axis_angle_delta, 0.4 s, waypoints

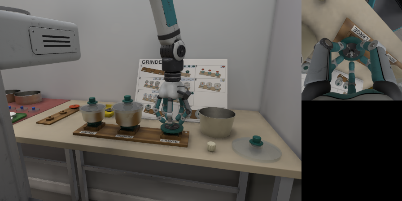R 446 -281 75, 0 0 -100, 31 95 0, 50, tips 0 -36 145, 30 -10 145, 19 25 145, -19 26 145, -30 -10 145. Base. Camera -237 -368 346, 93 23 -27, 24 -97 -1

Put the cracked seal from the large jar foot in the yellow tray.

position: 0.0 -0.1 -1.5; rotation: -0.60 -0.80 -0.03 0.2; gripper: 6.1; thumb: 0.0 -0.2 0.1; index: 0.6 -0.2 0.2; middle: 0.4 0.5 0.2; ring: -0.4 0.6 0.2; little: -0.7 -0.2 0.2
base: 0.0 0.0 0.0
